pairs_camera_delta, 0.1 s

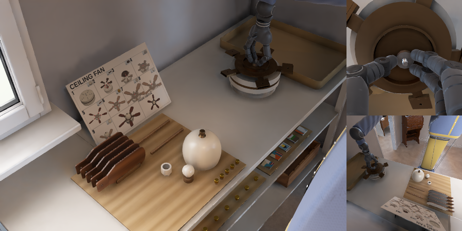R 384 -257 1857, 0 73 68, -60 -55 58, 22, tips 0 -24 176, 15 21 177, -15 21 178. Base. Camera 1996, -3 -75 -66

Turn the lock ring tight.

position x=-1 y=+2 z=+3 rotation rx=+0.3 ry=+9.3 rz=+8.2 grip=-14 thumb thumb_x=+0 thumb_y=+6 thumb_z=-2 index index_x=+0 index_y=+1 index_z=+0 middle middle_x=+0 middle_y=-3 middle_z=-1
